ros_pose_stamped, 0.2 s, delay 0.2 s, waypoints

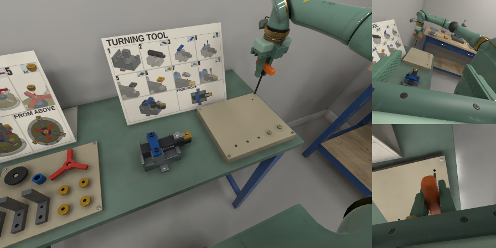R 542 -480 122, 0 0 -100, 1 -100 0, 17. L 394 228 355, 5 -100 -7, -99 -5 12, 110. Base. Head -21 50. Camera 130 -28 482, 60 -23 -76, -36 -93 0
right_pose: {position: {x: 0.5418, y: -0.4803, z: 0.1216}, orientation: {x: -1.000, y: -0.004, z: 0.002, w: 0.000}}
right_gripper: {position: 0.0174}
left_pose: {position: {x: 0.3935, y: 0.2275, z: 0.3547}, orientation: {x: 0.558, y: -0.472, z: 0.465, w: 0.500}}
left_gripper: {position: 0.1100}
base: {forward: 0.0000, left: 0.0000, turn_left: 0.000}
head: {pan: -0.372, tilt: 0.870}

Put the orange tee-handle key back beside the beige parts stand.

right_pose: {position: {x: 0.5406, y: -0.4797, z: 0.0981}, orientation: {x: -1.000, y: 0.000, z: 0.002, w: 0.000}}
right_gripper: {position: 0.0000}
left_pose: {position: {x: 0.3933, y: 0.2274, z: 0.3551}, orientation: {x: 0.558, y: -0.472, z: 0.465, w: 0.500}}
base: {forward: 0.0000, left: -0.0001, turn_left: 0.000}
